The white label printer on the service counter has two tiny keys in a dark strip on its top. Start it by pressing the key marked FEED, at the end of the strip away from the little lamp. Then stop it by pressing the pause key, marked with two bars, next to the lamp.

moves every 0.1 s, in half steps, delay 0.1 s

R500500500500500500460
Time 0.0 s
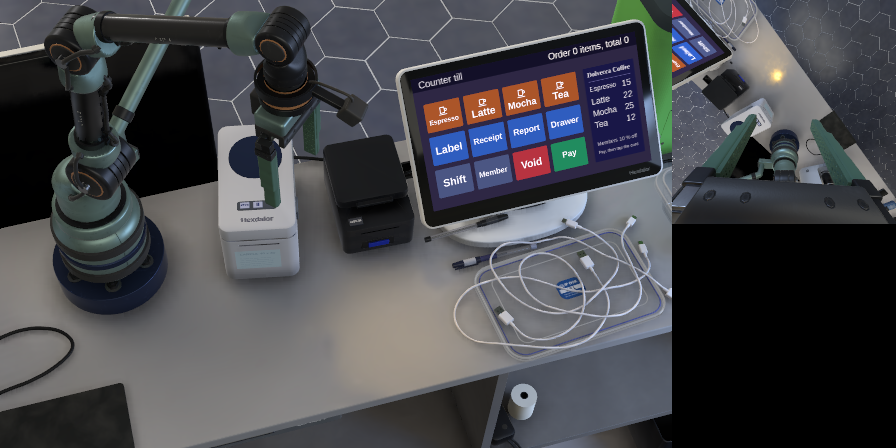C556 R482774454500600500450500413080

R493510512500496500460
R484528530501488503460
R474546549503482504460
R465562565503480504460
R461570570501480503460
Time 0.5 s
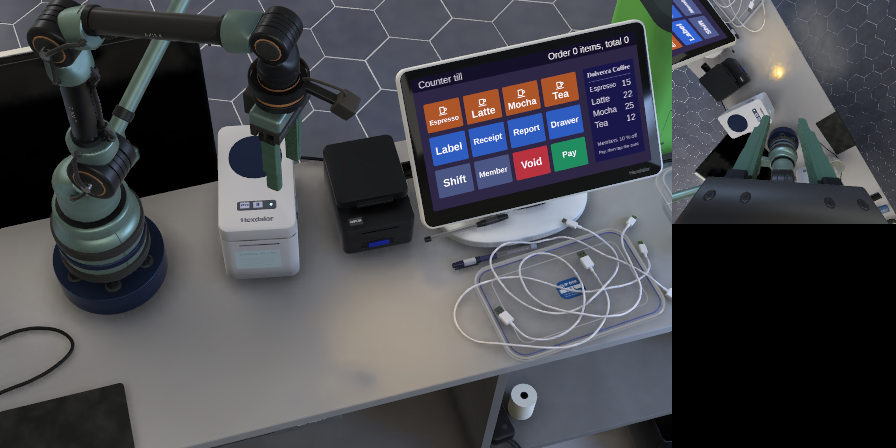C556 R477783464498600501460500408035

R460576571502478505500
R463578569502478505500
R463580564500478504500
R465584561500478504500
R468588556500478504500
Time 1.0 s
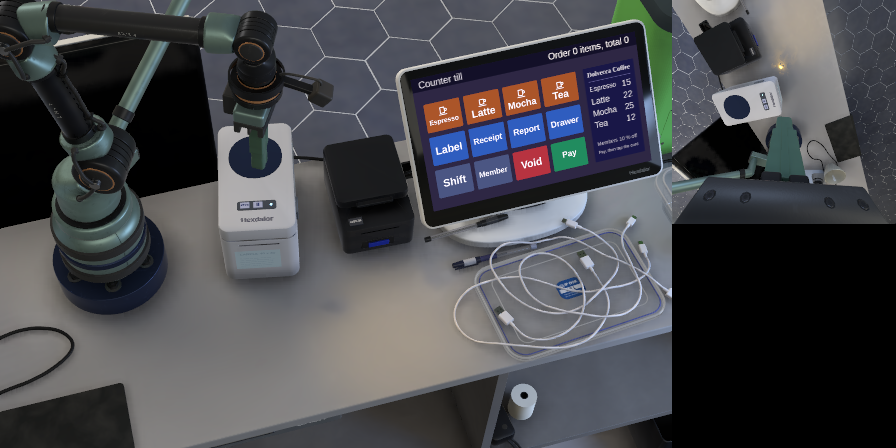C556 R468802480495600501477500403000

R472592548500480504500
R473596542500480504500
R477596535500478504500
R484594526500478504500
R490582515501480503500
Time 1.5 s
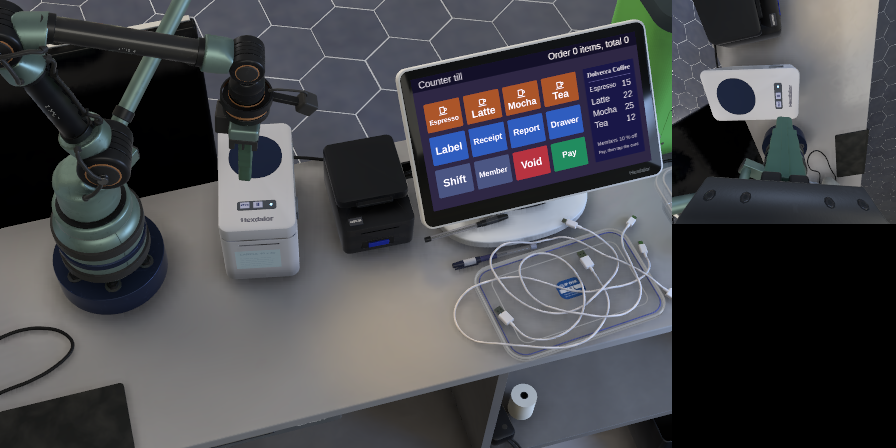C556 R460829493491600499499499400000

R495562504501486503500
R498538499502492501500
R501516498500496500500
hold
hold
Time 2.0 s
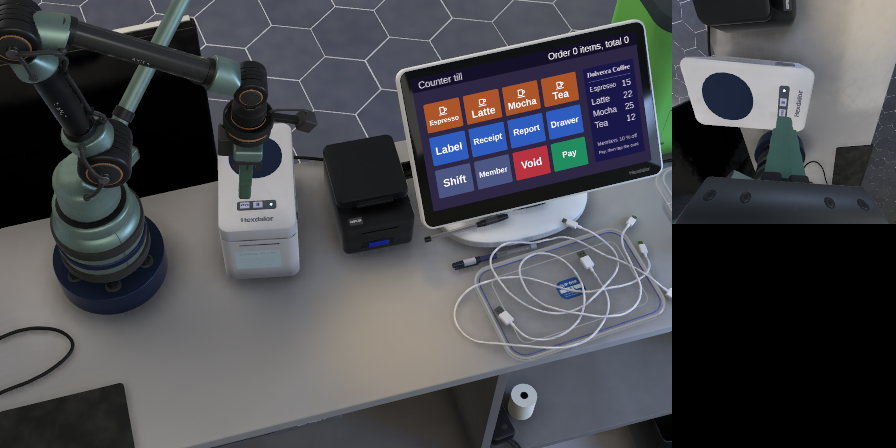C556 R460838494490599499506500400000

R498502499
R495516502
R491532504
R493536505
R495534502
R497526501
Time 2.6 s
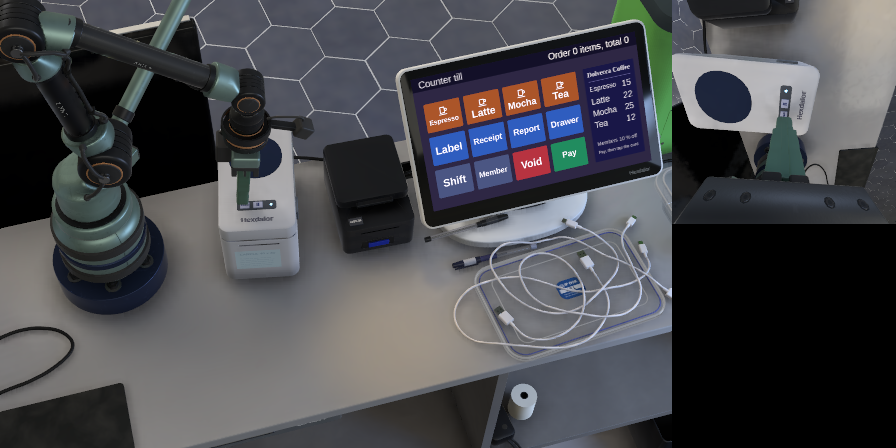C556 R458844494490599499506499400000

R500520500
hold
hold
R500494500
R503482499
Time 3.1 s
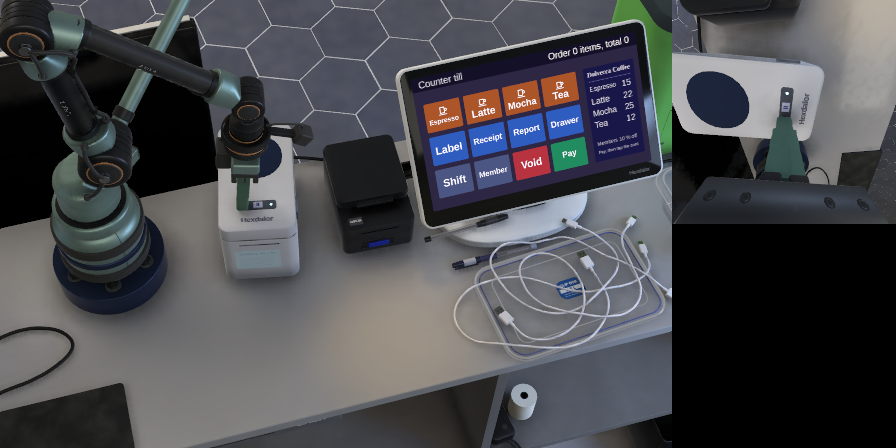C556 R458847495490599499506499400000

R513480498501500494500
R525486500501500489500
R529496502502500488500
R529504502502500488500
R520512501500500491500
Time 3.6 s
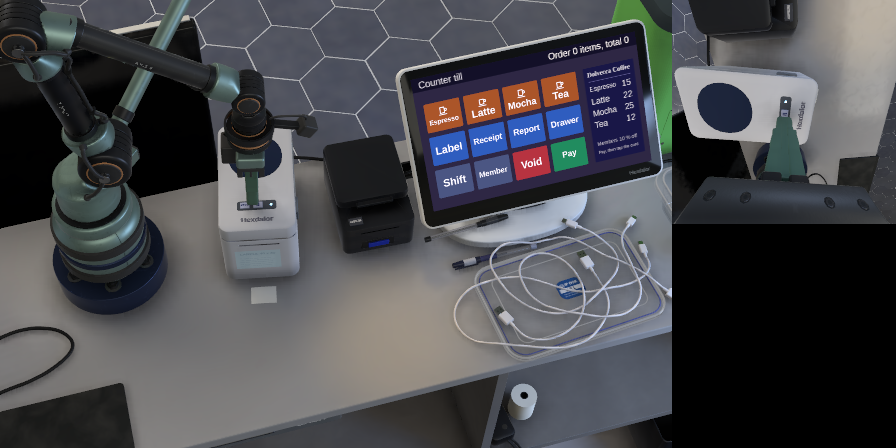C556 R463844495497600500506500400000

R509516500500500496500
R503518499
R500516500
R500510500
hold
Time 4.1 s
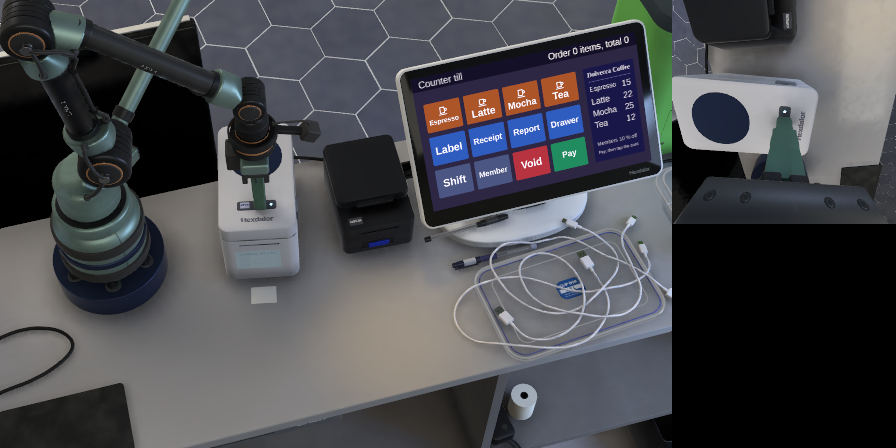C556 R465847495500600500506500400000

hold
R500486500
R500462500
R500434500
R500416500500500500540
R500412500500500500540
R498416499500500500540
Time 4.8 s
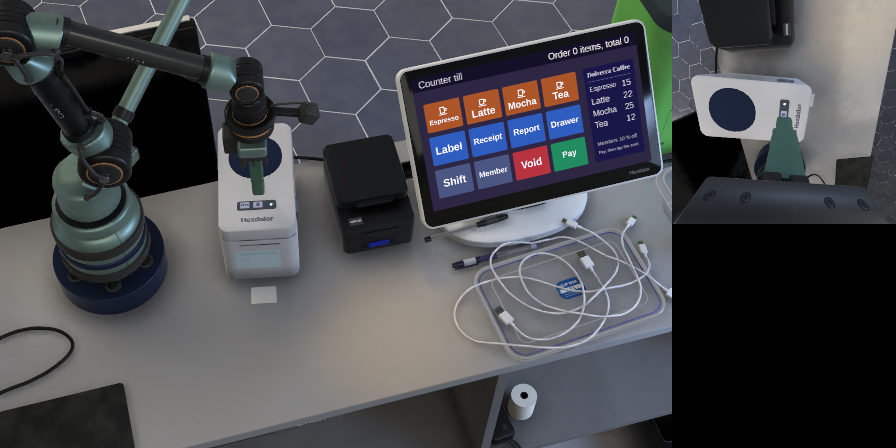C556 R465835495500600500506500400000

R498434499500500500540
R500456500499500502540
R500480500
R499494502
R500500500500500500500
